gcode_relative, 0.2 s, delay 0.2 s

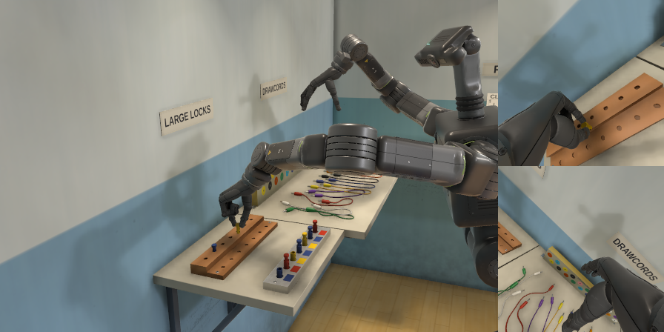R 480 -294 324, 0 0 -100, 100 0 0, 96, tips 15 -12 123, 21 106 124, 4 106 125, -13 107 122, -28 104 102. L 647 166 79, 1 0 -100, -99 16 -1, 1, tips 15 -34 124, 16 -56 126, 7 -44 69, -10 -41 61, -21 -40 55. Base. Camera 266 1295 583, 28 -92 -28, -96 -28 -4

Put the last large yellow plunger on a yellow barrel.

T1 G91 G1 X0.3 Y0.1 Z-0.1
T2 G91 G1 X-41.4 Y17.3 Z-0.4 A0.0 B-0.1 C0.9 S0.0
